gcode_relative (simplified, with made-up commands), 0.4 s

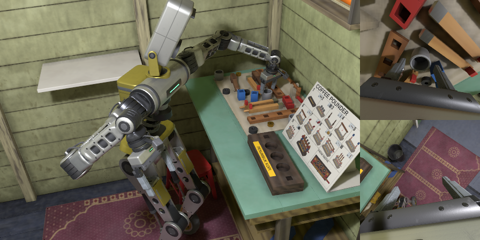R 336 -471 362, 42 0 -91, 0 -100 0, 110. L 308 639 71, -16 8 -98, -46 -89 0, 73. Base. Camera 854 -1163 1162, -44 70 -57, 87 49 -7

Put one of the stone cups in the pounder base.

T2 G91 G1 X-0.4 Y0.1 Z-12.8 A-0.1 B-0.4 C0.0 S73.0
